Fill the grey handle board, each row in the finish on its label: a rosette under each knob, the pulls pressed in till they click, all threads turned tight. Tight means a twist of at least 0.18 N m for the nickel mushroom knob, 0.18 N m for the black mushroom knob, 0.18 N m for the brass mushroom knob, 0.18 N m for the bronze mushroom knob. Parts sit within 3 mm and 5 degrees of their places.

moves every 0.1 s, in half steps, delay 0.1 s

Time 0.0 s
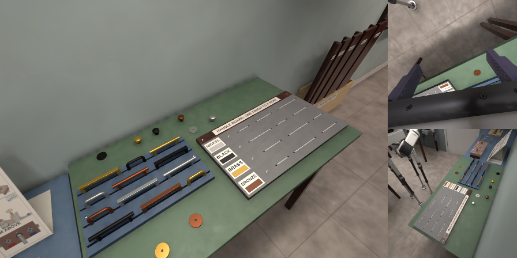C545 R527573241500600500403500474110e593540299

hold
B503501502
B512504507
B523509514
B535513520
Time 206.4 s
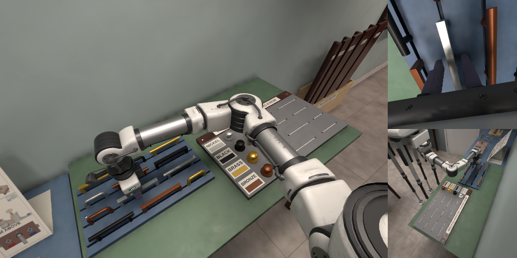C545 R441643323500600501447499585024e527586349

hold
hold
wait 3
R500486500e498502499
R502468501
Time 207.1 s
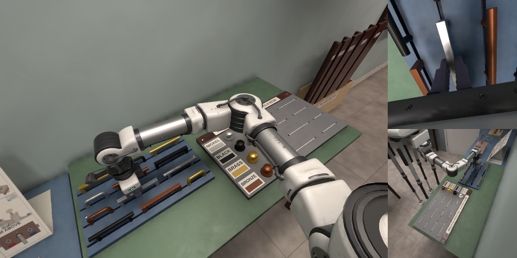C545 R441643323500600501447499585011e527586349

R508446506
R523428517
R547430531
R571444546
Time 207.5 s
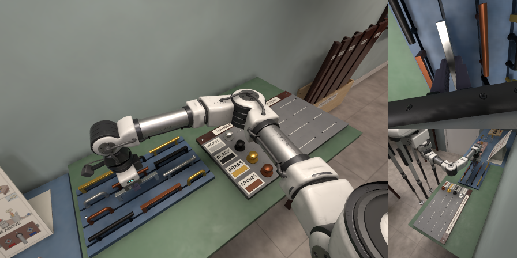C545 R443632325500600501447499585011e530582350

R585468557
R590484561
R592496562
R592498562e601488497
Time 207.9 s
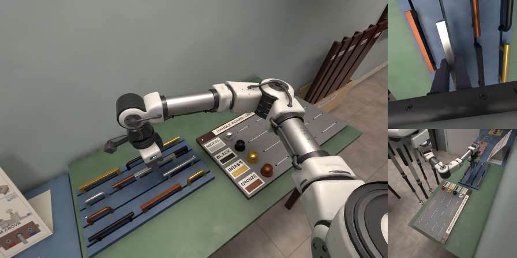C545 R460624336499600501447499585011e549579352

R592498562501500498500e602478491
R592498562e596484485
R592500562e592496481
R591500564
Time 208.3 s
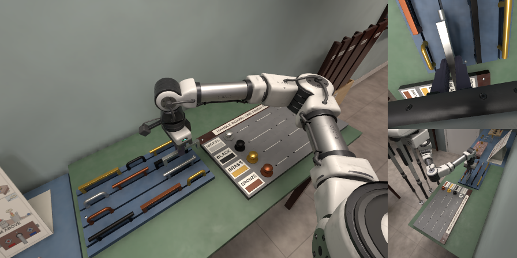C545 R481624349500600501447499585011e571576350

R591498564
R592498562
R592500562
R592500562
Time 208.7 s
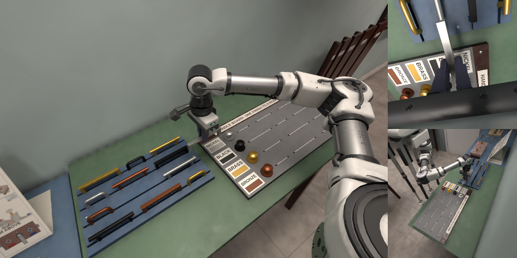C545 R501624362500600501447499585011e589577344

R590498561
R589498563
R591498564
R592500562
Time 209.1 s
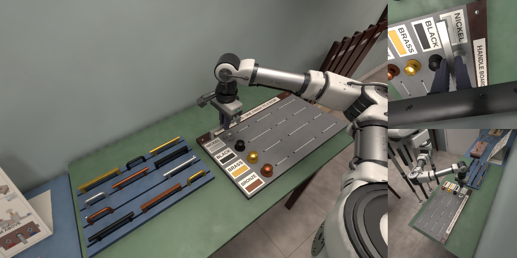C545 R521624376500600501447500585011e602578337

R592500562
R591500564
R591498564
R592498562
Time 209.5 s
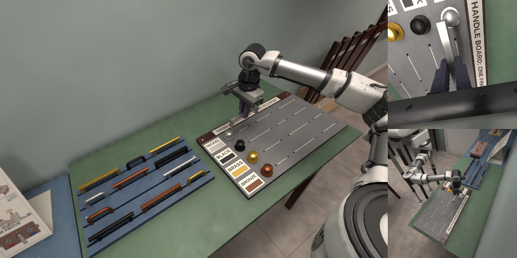C545 R542624389500600500447500585011e610578331

R590498561e512508490
R592500562e508506493
R591500564
R591498564
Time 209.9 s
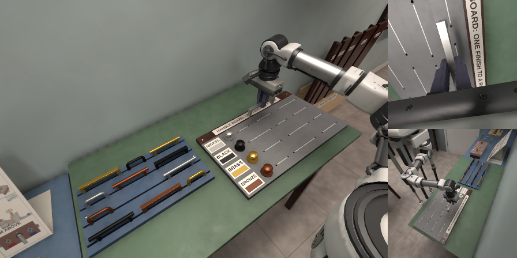C545 R562624402500600500447500585011e613579329

R589500563
R589502563
R589506563
R587516562
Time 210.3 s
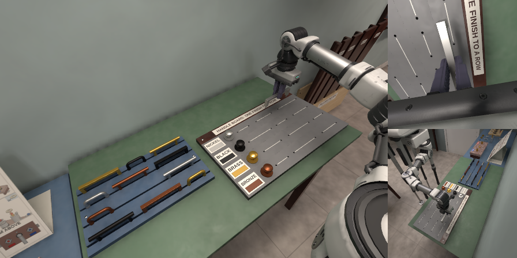C545 R582624416501600500447500585011e611577330

R575536555
R556554543
R530554525
R511542510
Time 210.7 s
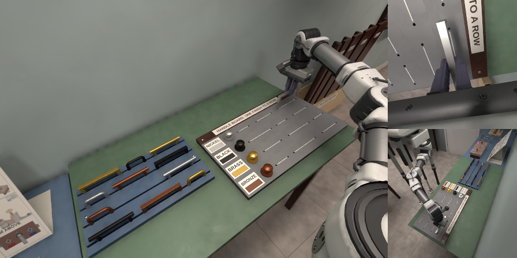C545 R599631427501600500447501585011e603579336

R501524503
R497508501
hold
hold
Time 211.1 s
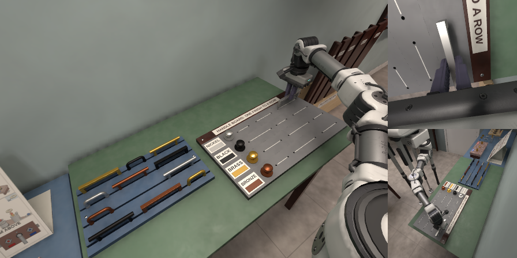C545 R601637428502600500447500585011e602582337

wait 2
R500500500499500502500
R504504502
R504508502499502502500
R501510503
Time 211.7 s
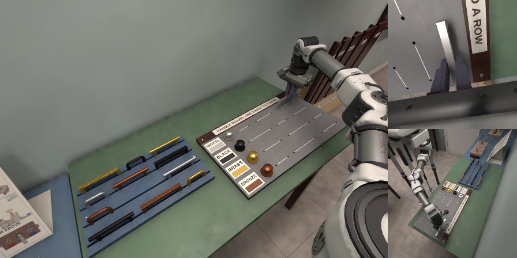C545 R601637428501600500447500585011e602582337

R499510502
R500510500
R500510500
R500512500
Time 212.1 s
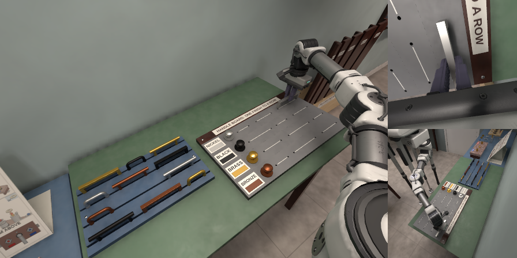C545 R601640428500600500448500585011e601583338

R500512500
R500510500
R500510500
R500516500
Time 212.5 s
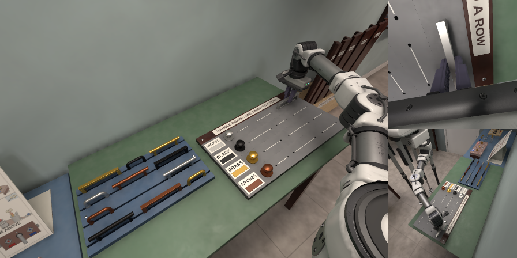C545 R601642428501600500448500585011e601584338

R500520500
R500524500499500502500
R500526500
R499502502500500500500
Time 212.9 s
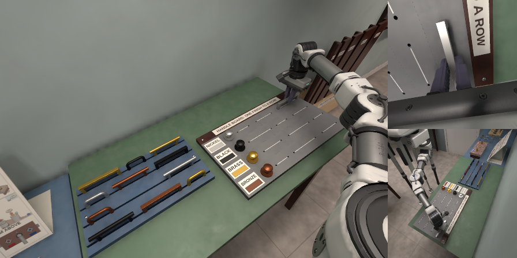C545 R601642428501600501448500585011e601584338

hold
hold
hold
hold
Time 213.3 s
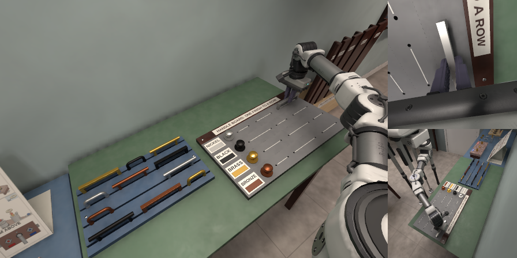C545 R601642428501600501448500585011e602584337

hold
R500500500499500502500
R500498500499500502516
hold
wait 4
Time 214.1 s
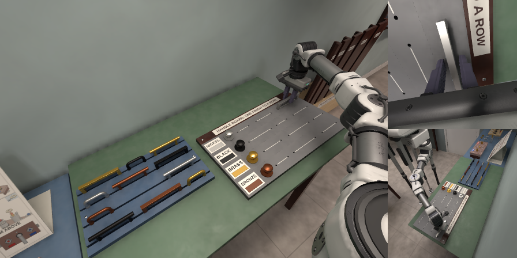C545 R601642428501600500448500585027e602584337

hold
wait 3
R498502499
hold
hold
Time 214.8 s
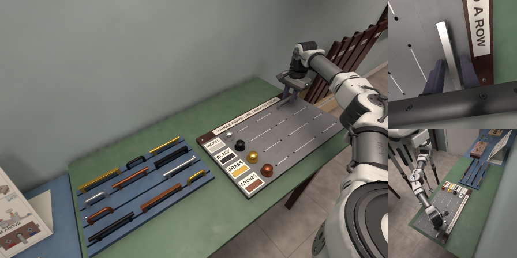C545 R601642428500600500448500585027e602584337

hold
R500480500
R496462495500500500503
R472452476
R445456455
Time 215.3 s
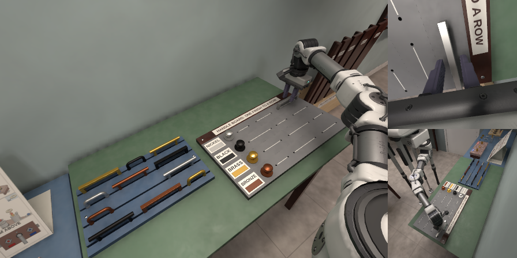C545 R600638428500600500448500585027e602582337

R425470440
R416488433
R413496429
R411500428
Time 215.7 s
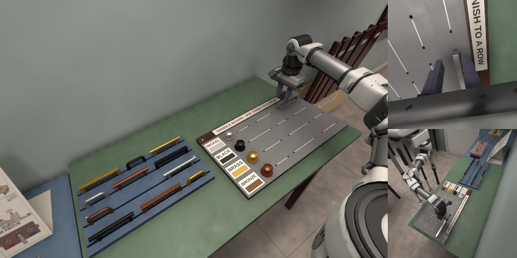C545 R585632417500600501448500585030e612580330

R411500428
R413502429498500499500e508510493
R410502430
R410500430
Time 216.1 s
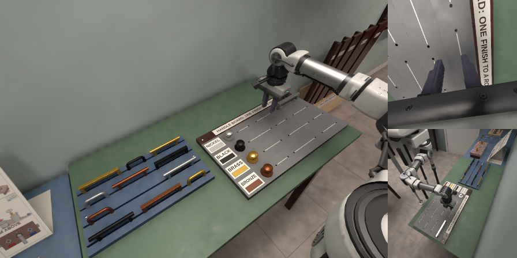C545 R566632402501600501448500585030e616581326

R412500431
R412500431
R410502430
R412500431e476508519
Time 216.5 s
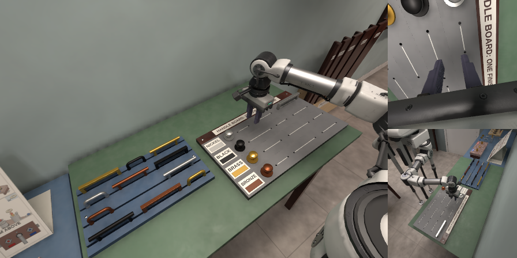C545 R547632387501600500448500585030e614582327

R414500432
R412500431
R412502431
R412502431
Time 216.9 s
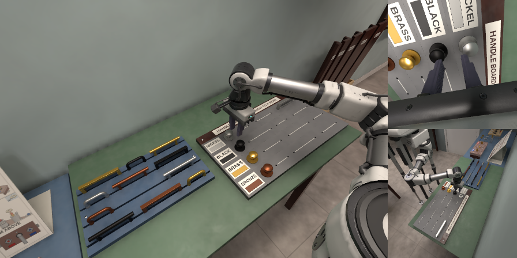C545 R527632372500600500448500585030e608582333

R412500431
R414500432e435502538
R414500432e430502538
R414500432e424498537
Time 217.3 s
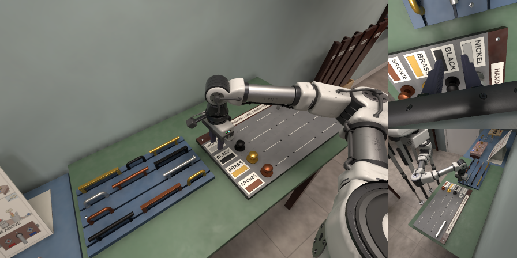C545 R508632357500600500448500585030e596582341

R412500431e416496535
R412502431e409498531
R414502432e405500526
R414500432
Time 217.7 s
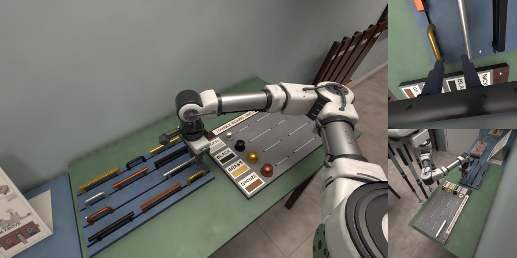C545 R488632343500600500448500585030e578581349

R414500432
R411500433500498500500
R412500431
R412500431
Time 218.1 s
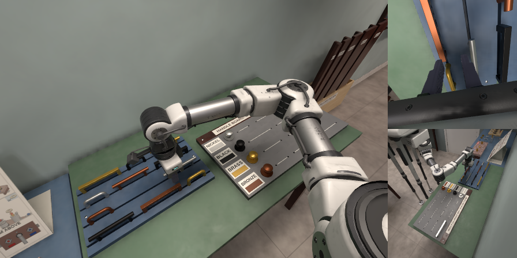C545 R469632328500600501447500585030e555580352

R414500432e391504488
R414500432
R412502431
R414502432
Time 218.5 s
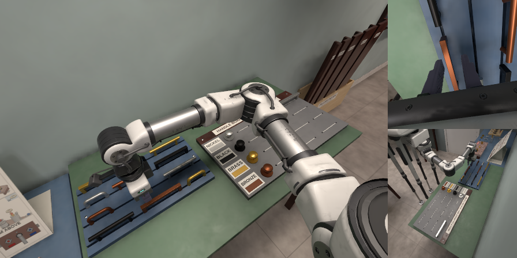C545 R449632313501600501447500585030e531579350

R416502435
R425504440
R447512459
R469516477
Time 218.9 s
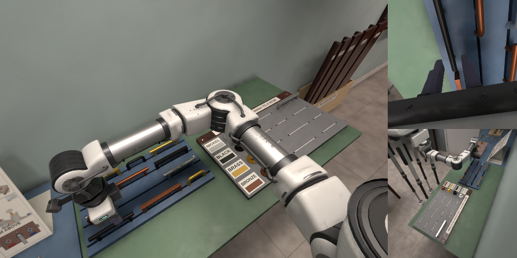C545 R431633299500600501447499585030e510578343

R489512492
hold
hold
R500500500
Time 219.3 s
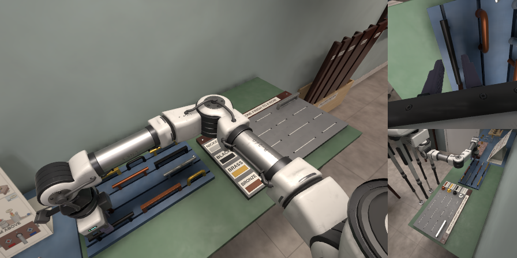C545 R427635296500600501447499585030e506579340

R500502500e502512501
R500510500e500514500
R501520503
R501528503500502500500
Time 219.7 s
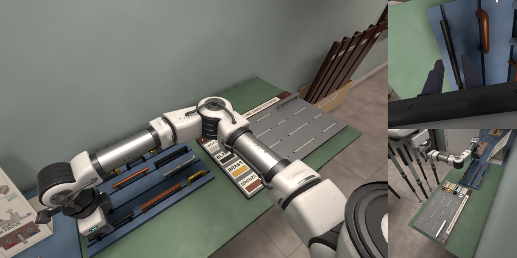C545 R427636296500600501447499585030e506581340

R500532500
R500526500
R500518500
R500508500
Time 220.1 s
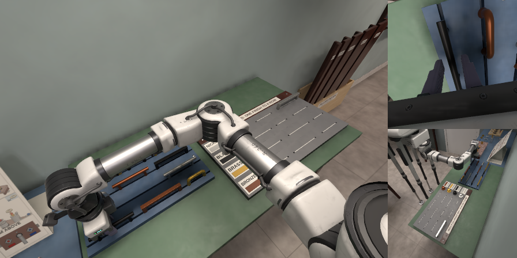C545 R427642297500600501448499585030e506584340

hold
R500500500500500500470
hold
hold
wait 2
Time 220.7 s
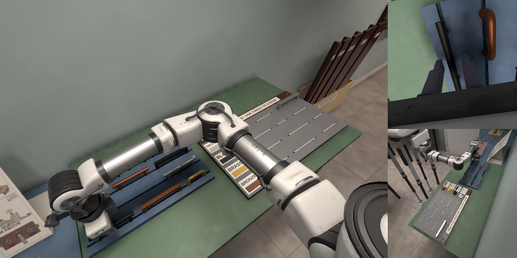C545 R427643297500600501448499585029e506584340

hold
hold
hold
R500486500
R502470501
